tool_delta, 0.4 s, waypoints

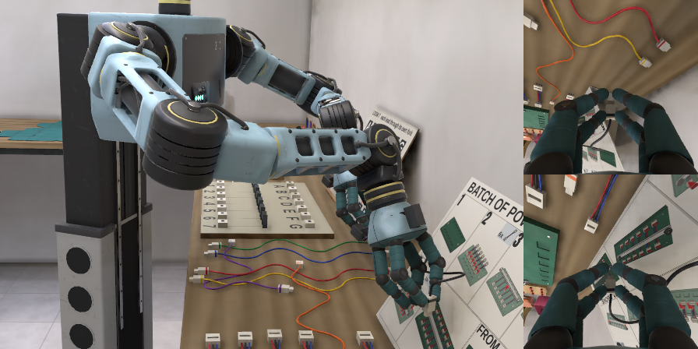R 234 368 810, 30 86 -41, 82 -1 57, 4, tips 19 -10 131, 19 10 131, -19 13 132, -19 -13 132. L 220 374 1146, 27 88 -40, 83 0 56, 3, tips 19 9 131, 19 -10 131, -19 -13 132, -19 13 132. Base. Camera 509, 1 24 97, 100 -3 0

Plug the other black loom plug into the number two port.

R500500500500500500499t500500500i500499500m500463475r500537476 L500500500500500500501t500500500i500500500m500521490r500479490 B499502502
